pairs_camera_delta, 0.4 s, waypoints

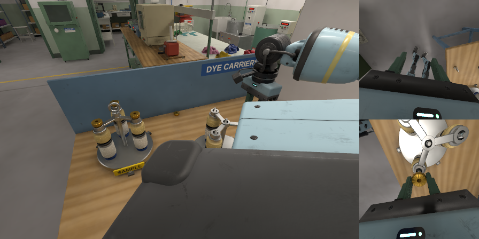R 252 -27 560, 0 79 61, -38 -57 73, 35. L -386 322 9, 0 79 61, 11 -61 79, 64. Base. Head -66 38. Camera 577, 0 -79 -61

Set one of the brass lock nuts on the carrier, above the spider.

R: position x=-2 y=+14 z=+9 rotation rx=+0.0 ry=+0.0 rz=+0.0 grip=-34 | L: position x=+0 y=+0 z=+0 | base forward=+0 left=+0 turn_left=+0.0
